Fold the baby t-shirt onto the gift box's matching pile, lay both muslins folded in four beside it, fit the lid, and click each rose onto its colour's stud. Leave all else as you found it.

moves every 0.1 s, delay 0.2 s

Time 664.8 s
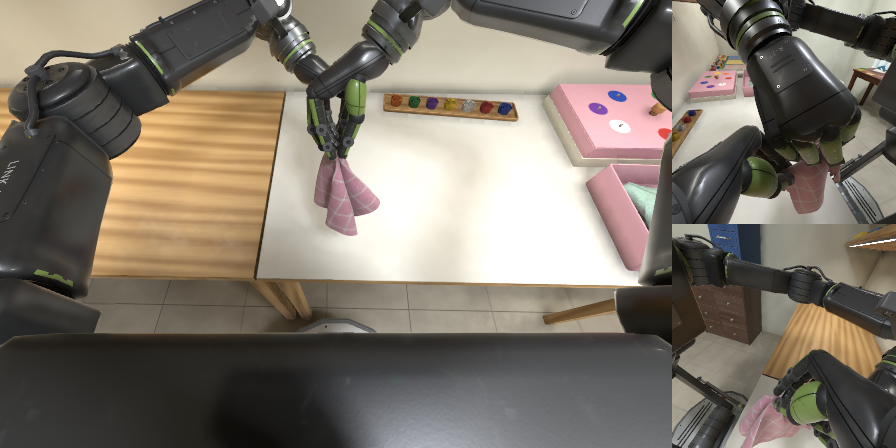C562 R499573321499587451400499501000t513537625i521552626m503552626r487547622l473549609e588533309 L500587338499579438400500502000t514461625i520449626m504452626r488453622l472451609e425553315 E500562

hold
hold
hold
hold
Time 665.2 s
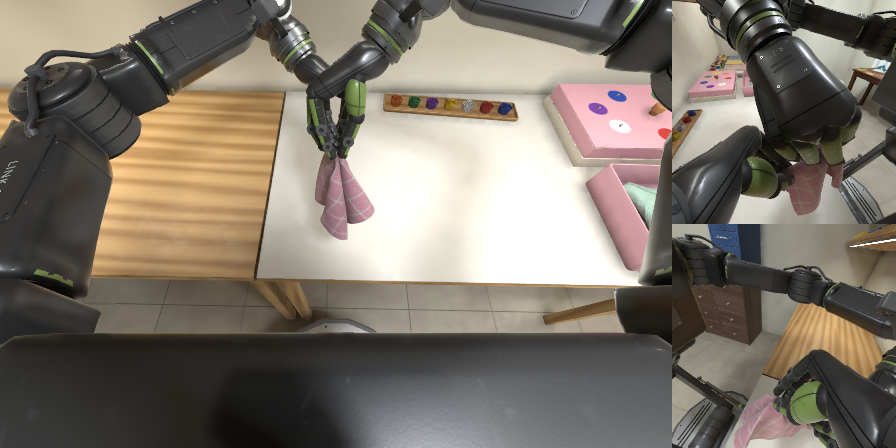C562 R499573321499587451400499501000t513537625i521552626m503552626r487547622l473549609e588533309 L500587338499579438400500502000t514461625i520449626m504452626r488453622l472451609e425553315 E500562

hold
hold
hold
hold
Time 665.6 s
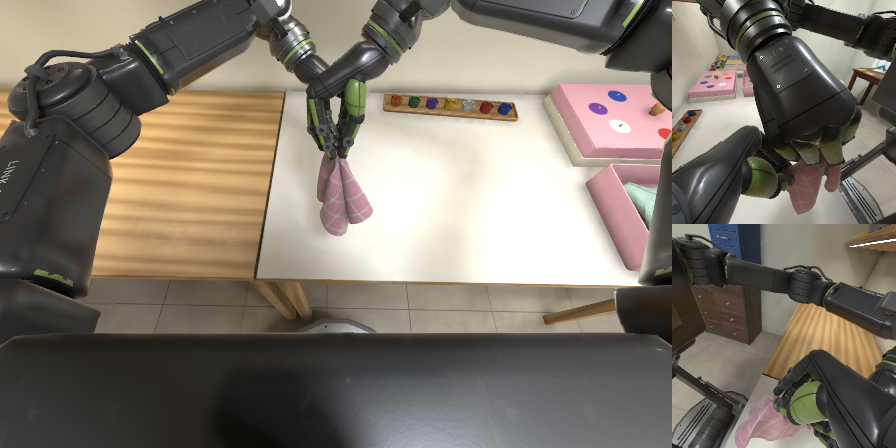C562 R499573321499587451400499501000t513537625i521552626m503552626r487547622l473549609e588533309 L500587338499579438400500502000t514461625i520449626m504452626r488453622l472451609e425553315 E500562

hold
hold
hold
hold
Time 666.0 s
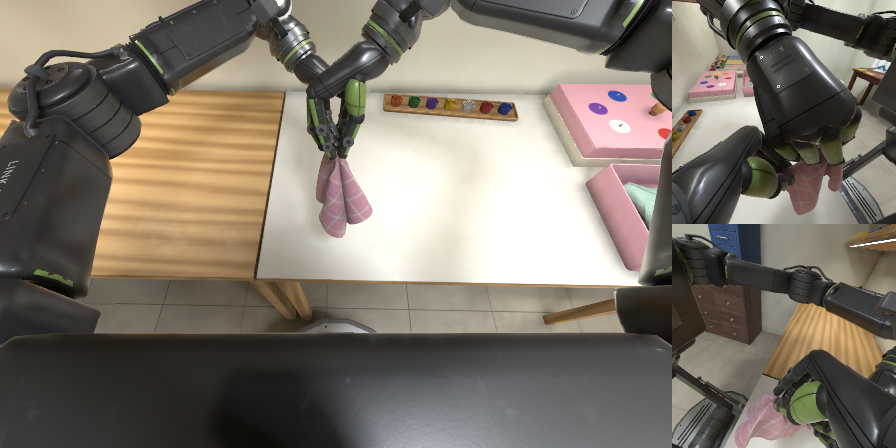C562 R499573321499587451400499501000t513537625i521552626m503552626r487547622l473549609e588533309 L500587338499579438400500502000t514461625i520449626m504452626r488453622l472451609e425553315 E500562

hold
hold
hold
hold
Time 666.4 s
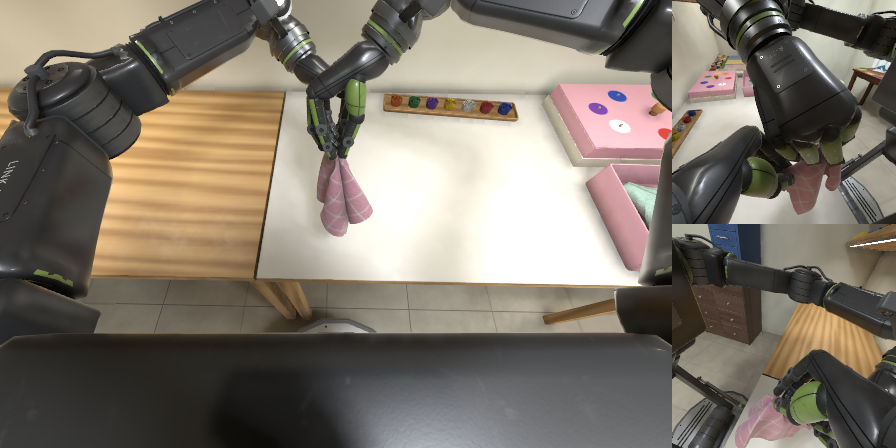C562 R499573321499587451400499501000t513537625i521552626m503552626r487547622l473549609e588533309 L500587338499579438400500502000t514461625i520449626m504452626r488453622l472451609e425553315 E500562

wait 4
R501500500502500500500 L500500500501499500500
R502502502503499500500 L501500503503498500500
R503504503505498500500 L502501506505498500500e500494500
R504506505506497500500e499498500 L502501508506497500500
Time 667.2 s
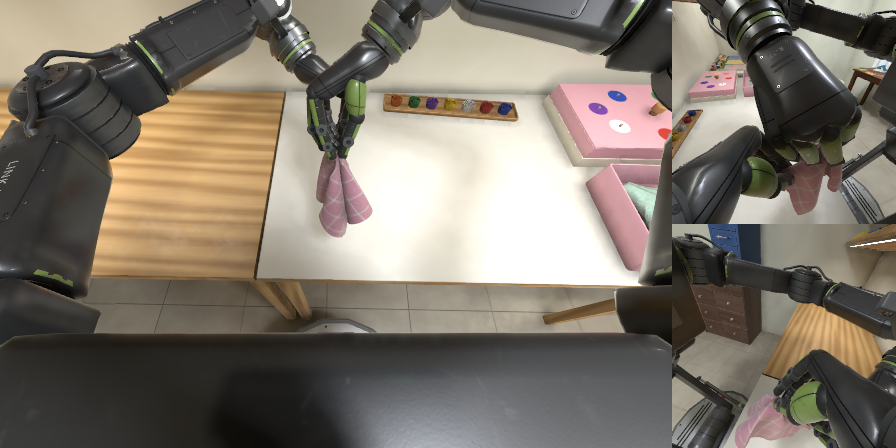C562 R500573321499588452400499501000t513537625i521552626m503552626r487547622l473549609e589532308 L500587338499579439400500501000t514461625i520449626m504452626r488453622l472451609e425553315 E500562

R506507507508496500500 L503502510508496500500
R507508509509495501500 L504502512510496501500
R509512510510494501500 L504504515511495501500
R510511511512494500500 L506504516512494501500
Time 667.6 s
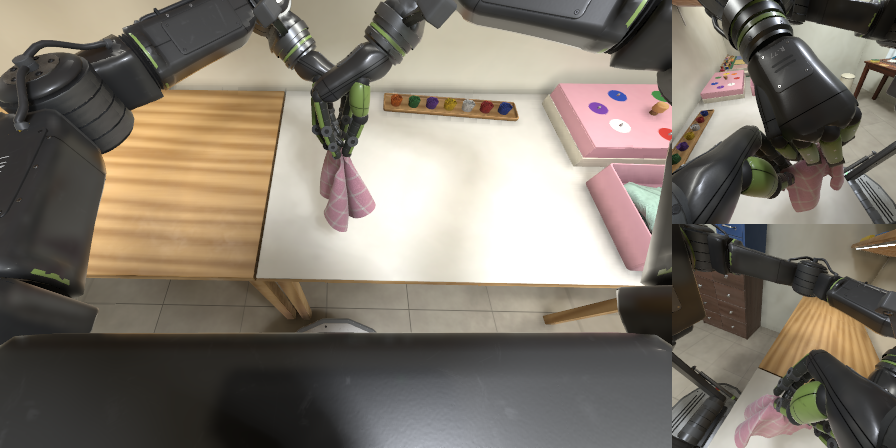C562 R501576324501592460400499497000t513537625i521552626m503552626r487547622l473549609e589532308 L501588342502584446400500497000t514461625i520449626m504452626r488453622l472451609e424551315 E500562

R511511512513494500500 L507504517512494501500
R512511513512494501500 L507503517512494501500
R514511514511494501500 L508503517511493501500
R515511516510493501500 L509503517510493501500
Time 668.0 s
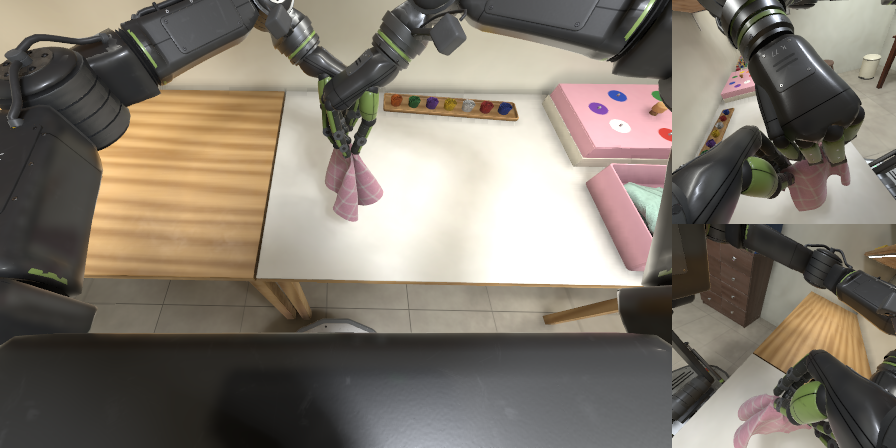C562 R506581330502597476401500488000t513537625i521552626m503552626r487547622l473549609e591534307 L504590350504592461401499489000t514462625i520449626m504452626r488453622l472451609e424549315 E500562

R516510516508493501500 L510503517509493502500
R516510516507493502500 L509503516508493502500
R515510515508493502500e503505499 L509503515508493502500
R513510513508493502500 L508504513508493502500
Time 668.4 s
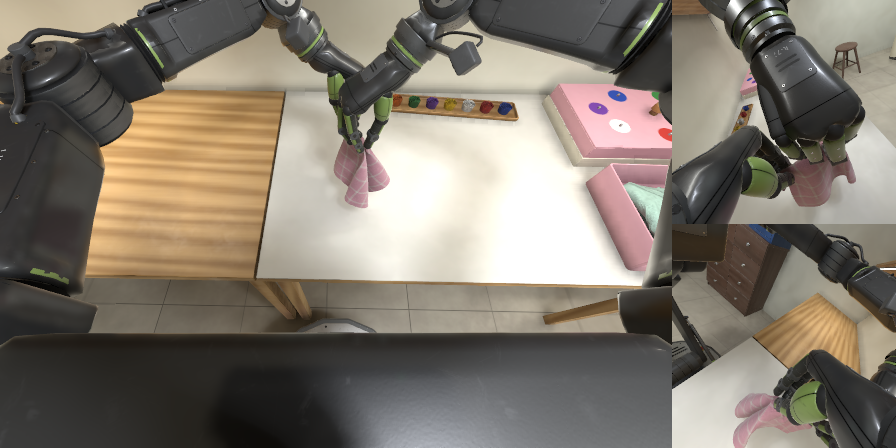C562 R512587338502600491402500479000t513537625i521552626m503552626r487547622l473549609e594537306 L508592358505597475402500479000t514461625i520449626m504452626r488453622l472451609e426548316 E500562

R511509512508493502500 L506505511508493502500
R509510509507493501500 L503505509508493501500e500494500
R504510506506494500500 L499506505506494501500
R499510503504496499500 L496507502504496500500
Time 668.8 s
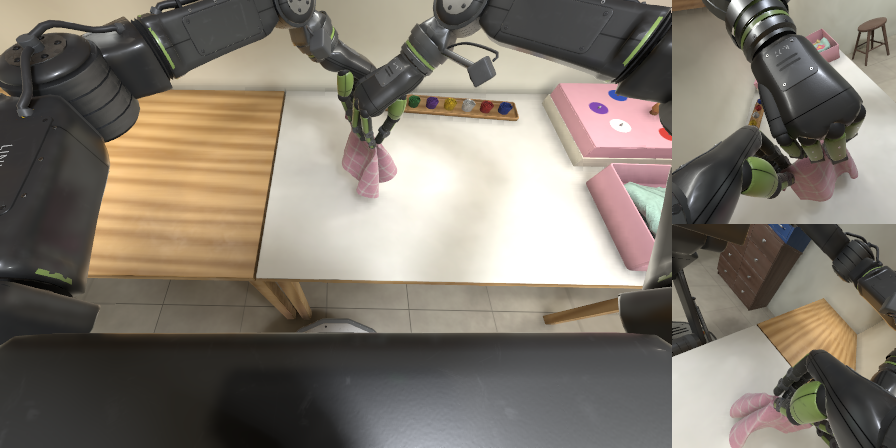C562 R518591345499600502405499469000t513537625i521552626m503552626r487547622l473549609e596540305 L511595365504599487405500469000t514461625i520449626m504452626r488453622l472451609e428547316 E500562

R495510500502498499500 L493509499502498499500
R492510498502498499500 L490510497502498498500
R489511495502498499500 L487510495502498499500
R487511493502498499500 L486510492502498499500
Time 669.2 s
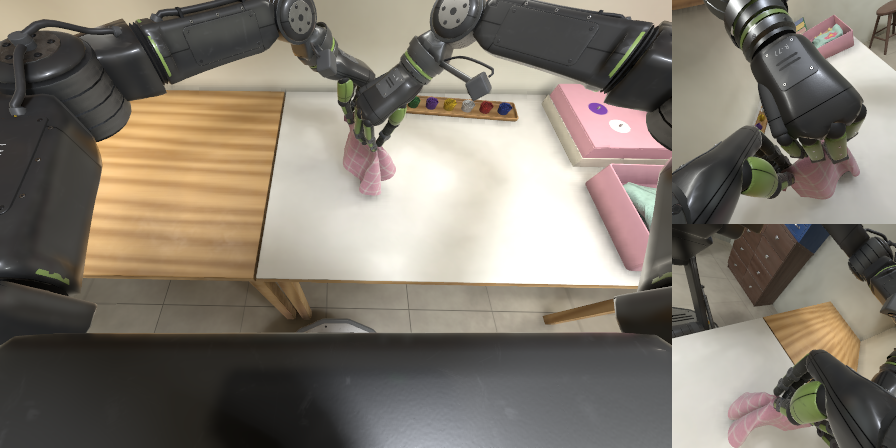C562 R518596347499600508407502463000t514537625i521552626m503552626r487547622l473549609e595542306 L510598367505600493407502463000t514461625i520449626m504452626r488453622l472451609e426546316 E500562

R486511491502498499500 L485511491502498499500
R484511491502498499500 L484512491502498498500
R483511491502499498500 L483512491
R483512491502500497500 L483513491501500498500
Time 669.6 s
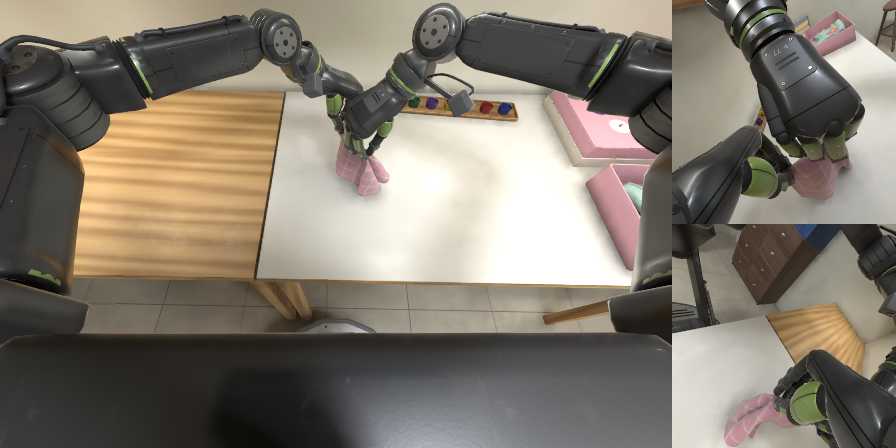C562 R514601345500599511408504460000t514537625i521552626m503552626r487547622l473549609e593544308 L505603365506600496408504460000t514461625i520449626m504452626r488453622l472451609e418548314 E500562

R483512491 L483513491501500497500
R483512491501500498500e485500507 L483512491501500497500
R483513492501500497500 L483512491501500497500e484508491
R483512492502500497500 L483513491501500497500
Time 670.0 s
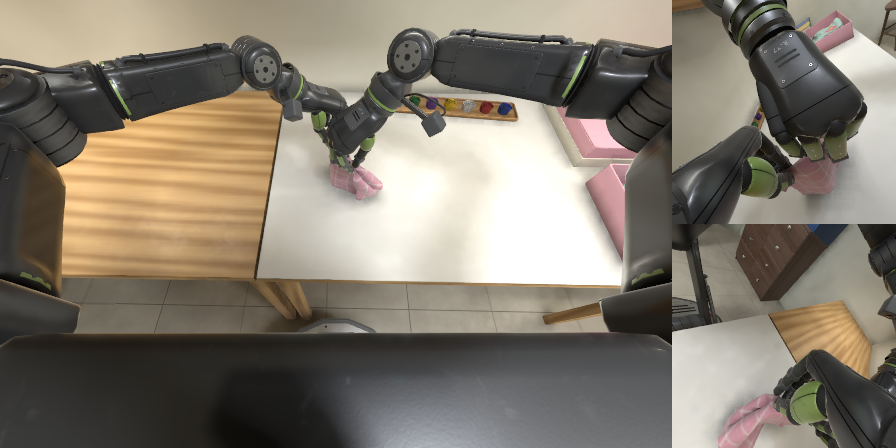C562 R507607342503599513409508459000t514537625i521552626m503552626r487547622l473549609e588546310 L498609362510599498409508459000t514462625i520449626m504452626r488453622l472451609e410552310 E500562

R483513491502500498500 L483513492502500497500
R484514491501500498500 L484514492
R484513491501500498500 L484513491501500498500
R484513492501500498500 L484512491501500497500
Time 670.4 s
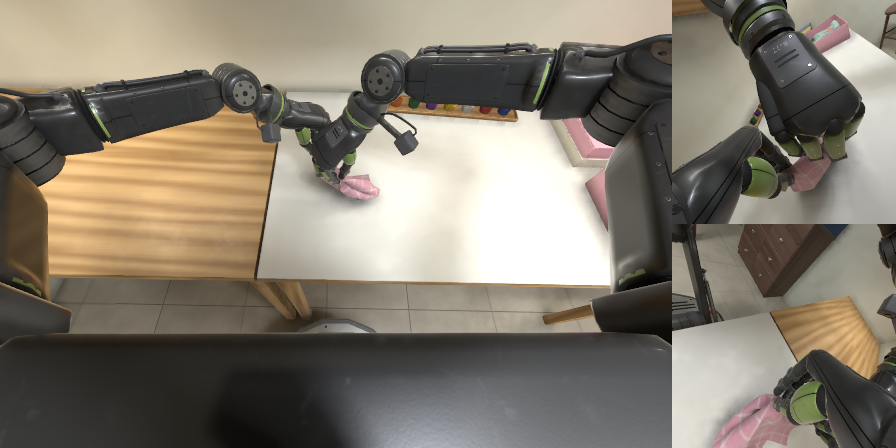C562 R499613339508599515409513460000t514537625i521552626m503552626r487547622l473549609e582546313 L491616358514599501410513459000t514461625i520449626m504452626r488453622l472451609e402556305 E500562

R484513491502499498500 L484512492
R484513492502500498500 L485512491501500498500
R485513492501500498500 L485512491501500498500
R486512492501500498500e481502504 L486511492501500498500
